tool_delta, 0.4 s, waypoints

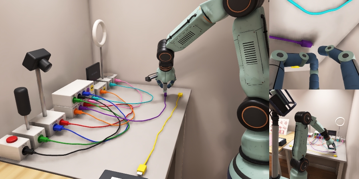R 148 399 1110, 9 84 54, 13 -55 83, 10, tips 0 -4 132, 15 9 147, -15 9 147. Base. Camera 446, -1 35 94, 100 2 0

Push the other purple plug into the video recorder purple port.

R499475518500500500501t500500500i500500500m500500500 B500500500
